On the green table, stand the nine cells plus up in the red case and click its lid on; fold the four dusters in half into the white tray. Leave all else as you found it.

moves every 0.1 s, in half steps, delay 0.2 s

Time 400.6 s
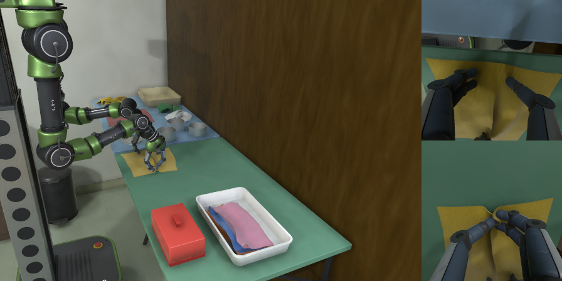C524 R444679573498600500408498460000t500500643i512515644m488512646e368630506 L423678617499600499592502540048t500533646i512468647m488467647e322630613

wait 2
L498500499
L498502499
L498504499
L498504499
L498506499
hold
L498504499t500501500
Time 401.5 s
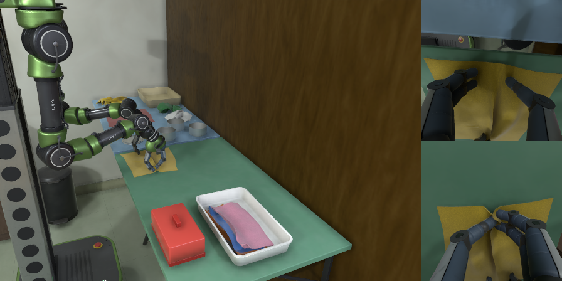C524 R444679573498600500408498460000t500501643i512515644m488512646e368630506 L423678617499600500592501540048t500533645i512468646m488467647e322630613

hold
Lt500502499
hold
Lt500502500
Li500499500
Lt500500501
hold
Lt500497500i500504500m500504500
Lt500495500m500505500
L498504499
Lt500495500i500505500m500505500
Lt500495500m500505500
L498506499t500495500i500505500m500505500
Lt500495500m500505500
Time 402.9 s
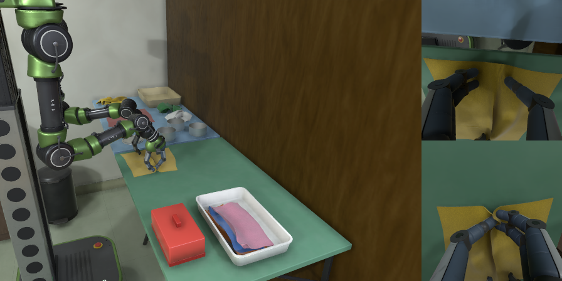C524 R444679573498600500408498460000t500501643i512515644m488512646e368630506 L423678617499600500592501540044t500531646i512469646m488471647e322630613

L498504499t500495500i500505500m500505500
Lt500494500i500501500m500505500
Lm500506500
Lt500494500m500506500
L496506498t500494500m500506500
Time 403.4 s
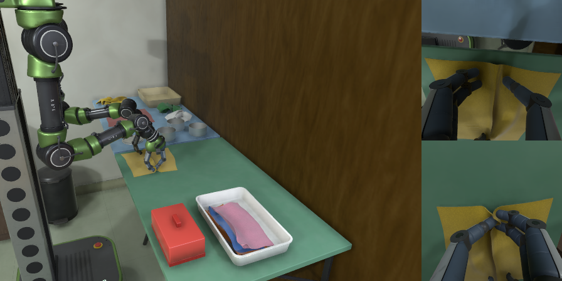C524 R444679573498600500408498461000t500501643i512515644m488512646e368630506 L424678617499600500592501540036t500526646i512470647m488477647e322630613

Lt500493500m500506500
Lt500493499m500506500
L495506498t500492499m500506500
Lt500492499m500506500
L494504499t500493499m500506499
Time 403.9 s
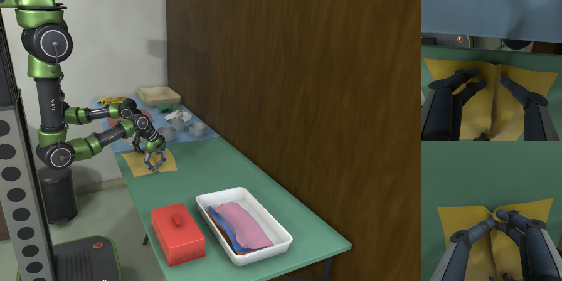C524 R444679573498600500408498461000t500501643i512515644m488512646e368630506 L424678617500600500592500540029t500523647i512469647m488485647e322630613

Lt500494499m500506499
Lt500494500i500499500m500501500
L500504500t500495500
Lt500495500
Lt500494500
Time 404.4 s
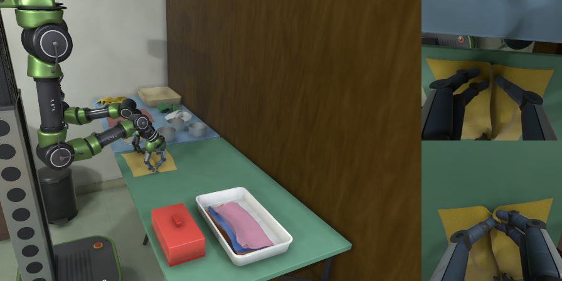C524 R444679573498600500408498461000t500501643i512515644m488512646e368630506 L423678617499600499592501540016t500513646i512471646m488489647e322630613

hold
Lt500494500
Lt500494499
Lt500493499
Lt500492496i500506499m500508497
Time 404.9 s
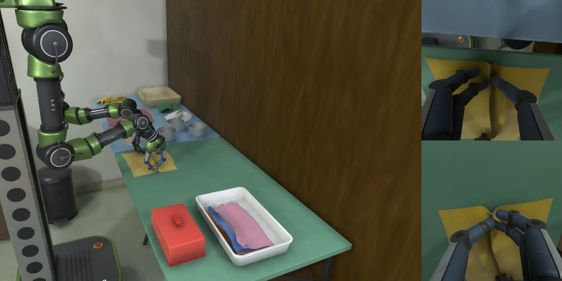C524 R444679573498600500408498461000t500501643i512515644m488512646e368630506 L424678617499600499592501540011t500507646i512470646m488488647e322630613

Lt500486492i500513497m500514494
Lt500481488i500518495m500519492
L497504501500500500500i500514496
hold
Lm500519492
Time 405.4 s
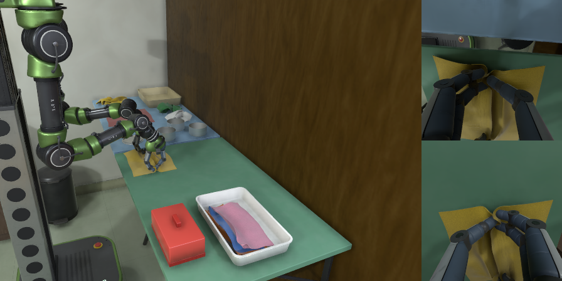C524 R444679573498600500408498461000t500501643i512515644m488512646e368630506 L423678617499600499592502540000t500499643i512483643m488488646e322630613

Li500505499
hold
Lm500520492
L500506500
hold
hold
L499504502
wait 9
R500490500 L500494500
R498478499 L500482500
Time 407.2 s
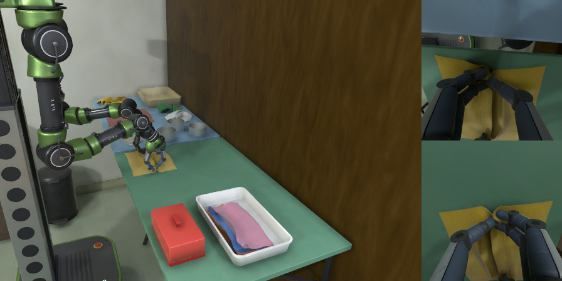C524 R444679573498600500408498461000t500501643i512515644m488512646e368630506 L423678617499600499592502540000t500499643i512484644m488489646e322630613

R498460499 L500464500
R496446498 L500448500
R496438498i500495498 L500438500i500505499
R496434498 L502434501
R498434499 L502434501
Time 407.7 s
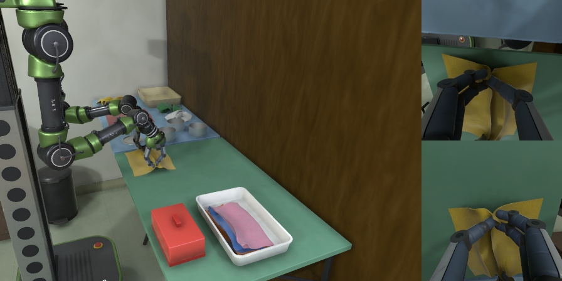C524 R444671573498600500408499461000t500501643i512515644m488512646e368630506 L424672617499600499592502540000t500499643i512485644m488489647e323630613

R500434500 L504434502t500484491
R502434501 L504436502m500520492
R504436502 L505436502i500505498
R507440503 L509440504t500483490
R514446508 L516446507m500521491
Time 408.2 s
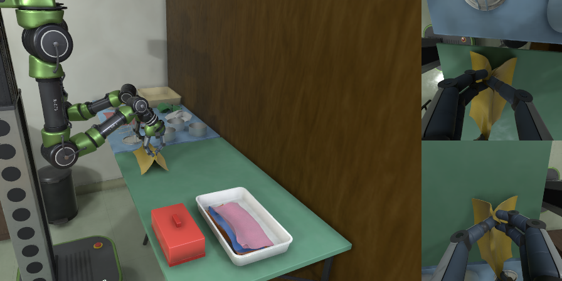C524 R445657573499600500408499460000t500501643i512515644m488512646e371630509 L425658618499600499592501540000t500499643i512485644m488489647e328631613

R525454513 L527454514
R534464517 L536464518
R543470521 L545470522
R551476524 L551476524
R554480526 L552480525
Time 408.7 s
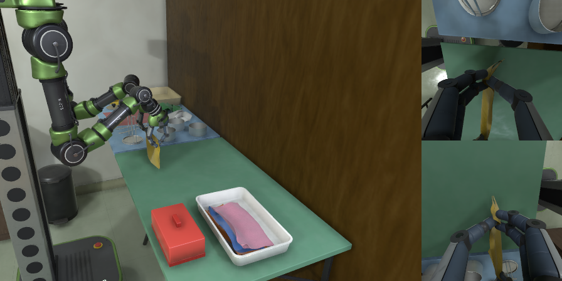C524 R449649575498600500408499461000t500501643i512515644m488512646e376630514 L429650620499600499592502540000t500499643i512485644m488489647e335630613

R555484524 L552484525
R555488524 L554486526
R554490526 L556490527
R556494527 L557494525
R556496527 L556496527
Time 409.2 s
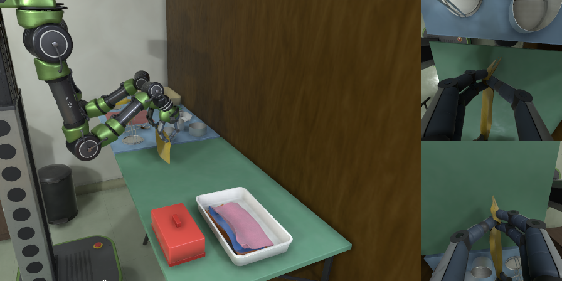C524 R462645581498600500408498461000t500501643i512515644m488512646e388629524 L442646626498600499592502540000t500499643i512485644m488489647e350628614

R559498526 L556498527
R559498526 L558498527
R557498525 L558498527
R556500527 L556498527
R556500527 L557500525
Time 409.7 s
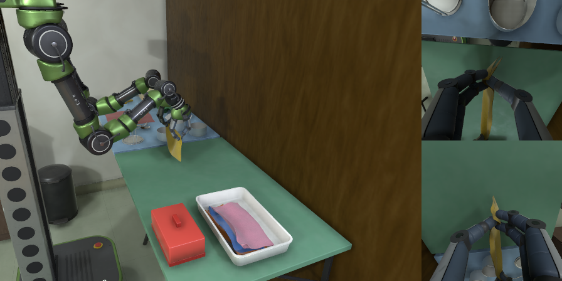C524 R473645586498600500408498460000t500501643i512515644m488512646e396626530 L453646631498600499592502540000t500499643i512485644m488489647e358626616

R556498527 L557500525
R556498527 L557500525
R557498525 L556498527501500498500
R557498525 L556498527
R557498525 L556498527
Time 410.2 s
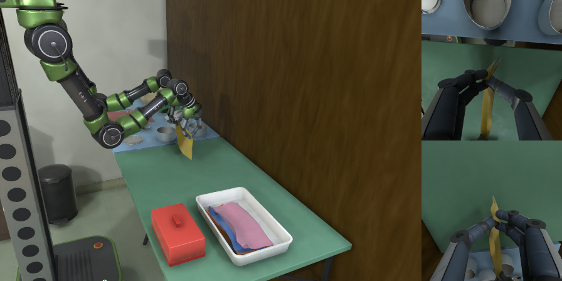C524 R486645593498600500408498460000t500501643i512515644m488512646e407621537 L466646637498600499592502540000t500499643i512485644m488489647e371621619

R558498527 L556498527
R556498527 L556498527
R556498527 L558498527
R557498525 L558498527
R557498525 L557498525
